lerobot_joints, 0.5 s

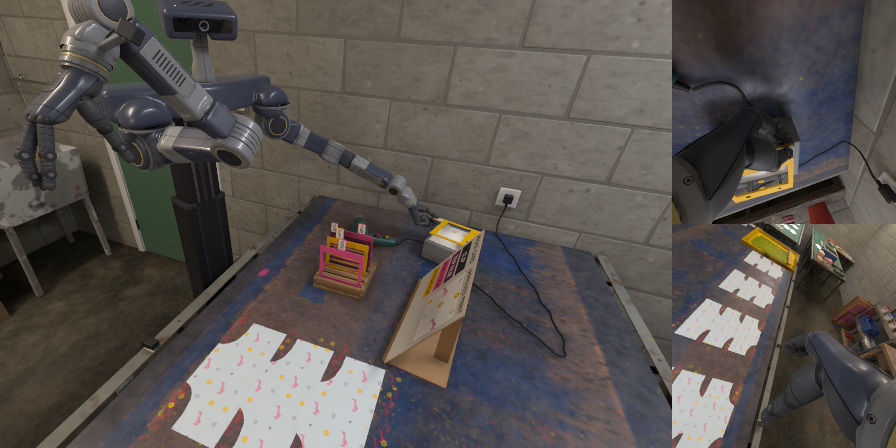R joints -8 107 37 86 -97 -109 -1, 388 -440 589, 14 6 -99, 12 -99 -5, 96, tips 15 -12 123, 21 106 124, 4 106 125, -13 107 122, -28 104 102. L joints 69 61 -90 45 -132 27 29, 583 658 111, 83 55 -14, 11 9 99, 0, tips 16 -42 124, 23 -54 126, 6 -54 125, -10 -43 56, -22 -42 51. Torso joints 695. Base. Camera 971 -594 790, -51 69 -51, 79 61 5
{"right_j1.pos": -8.4, "right_j2.pos": 106.6, "right_j3.pos": 36.8, "right_j4.pos": 85.7, "right_j5.pos": -96.8, "right_j6.pos": -108.7, "right_j7.pos": -1.4, "right_grip.pos": 100, "right_thumb_x.pos": 14.9, "right_thumb_y.pos": -12.1, "right_thumb_z.pos": 123.0, "right_index_x.pos": 21.1, "right_index_y.pos": 105.7, "right_index_z.pos": 124.2, "right_middle_x.pos": 3.9, "right_middle_y.pos": 106.3, "right_middle_z.pos": 125.3, "right_ring_x.pos": -12.5, "right_ring_y.pos": 106.7, "right_ring_z.pos": 121.6, "right_little_x.pos": -28.1, "right_little_y.pos": 104.4, "right_little_z.pos": 102.2, "left_j1.pos": 68.8, "left_j2.pos": 60.9, "left_j3.pos": -89.9, "left_j4.pos": 45.0, "left_j5.pos": -131.9, "left_j6.pos": 26.9, "left_j7.pos": 28.7, "left_grip.pos": 0, "left_thumb_x.pos": 15.6, "left_thumb_y.pos": -41.7, "left_thumb_z.pos": 124.0, "left_index_x.pos": 23.5, "left_index_y.pos": -54.0, "left_index_z.pos": 125.5, "left_middle_x.pos": 5.8, "left_middle_y.pos": -54.1, "left_middle_z.pos": 125.2, "left_ring_x.pos": -10.0, "left_ring_y.pos": -42.7, "left_ring_z.pos": 55.7, "left_little_x.pos": -22.0, "left_little_y.pos": -41.8, "left_little_z.pos": 51.0, "t1.pos": 695.1, "forward.pos": 0.0, "left.pos": 0.0, "turn_left.pos": 0.0}

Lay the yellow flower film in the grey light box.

{"right_j1.pos": -8.4, "right_j2.pos": 106.6, "right_j3.pos": 36.8, "right_j4.pos": 85.7, "right_j5.pos": -96.8, "right_j6.pos": -108.7, "right_j7.pos": -1.4, "right_grip.pos": 100, "right_thumb_x.pos": 14.9, "right_thumb_y.pos": -12.0, "right_thumb_z.pos": 123.1, "right_index_x.pos": 21.1, "right_index_y.pos": 105.6, "right_index_z.pos": 124.3, "right_middle_x.pos": 3.9, "right_middle_y.pos": 106.3, "right_middle_z.pos": 125.3, "right_ring_x.pos": -12.6, "right_ring_y.pos": 106.7, "right_ring_z.pos": 121.6, "right_little_x.pos": -28.1, "right_little_y.pos": 104.3, "right_little_z.pos": 102.2, "left_j1.pos": 68.2, "left_j2.pos": 61.2, "left_j3.pos": -89.8, "left_j4.pos": 43.6, "left_j5.pos": -130.1, "left_j6.pos": 26.5, "left_j7.pos": 27.0, "left_grip.pos": 0, "left_thumb_x.pos": 24.7, "left_thumb_y.pos": -82.5, "left_thumb_z.pos": 99.0, "left_index_x.pos": 18.0, "left_index_y.pos": -31.4, "left_index_z.pos": 114.2, "left_middle_x.pos": 4.3, "left_middle_y.pos": -33.6, "left_middle_z.pos": 113.1, "left_ring_x.pos": -10.1, "left_ring_y.pos": -43.0, "left_ring_z.pos": 55.5, "left_little_x.pos": -21.6, "left_little_y.pos": -41.8, "left_little_z.pos": 51.2, "t1.pos": 695.1, "forward.pos": 0.0, "left.pos": -0.1, "turn_left.pos": 0.0}
